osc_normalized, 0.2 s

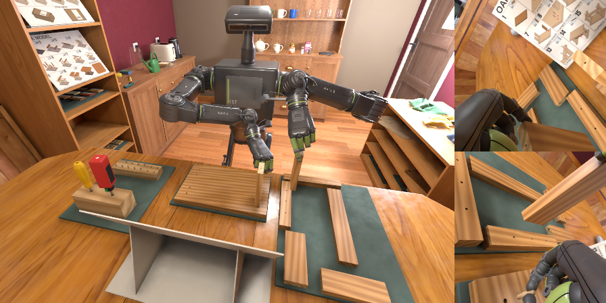R 364 131 843, 20 -3 -98, 68 72 11, 0, tips 18 36 106, 19 53 108, 6 44 67, -10 41 59, -22 41 54. L 425 247 1000, -1 29 -96, -100 -1 1, 37, tips 15 -10 124, 15 -82 126, 6 -44 67, -10 -42 59, -22 -41 54. Base. Camera 1055 164 1397, -81 -20 -56, -24 97 0

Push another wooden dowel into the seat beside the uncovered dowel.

[0.000, 0.008, -0.056, -0.001, -0.002, 0.006, 1.00, 0.000, 0.000, 0.000, 0.000, 0.000, 0.000, 0.000, 0.000, 0.000, 0.000, 0.000, 0.000, 0.000, 0.000, 0.000, 0.000, 0.000, 0.000, 0.000, 0.000, 0.000, 0.53, 0.000, 0.000, 0.000, 0.000, 0.000, 0.000, 0.000, 0.000, 0.000, 0.000, 0.000, 0.000, 0.000, 0.000, 0.000, 0.000, 0.000, 0.000]
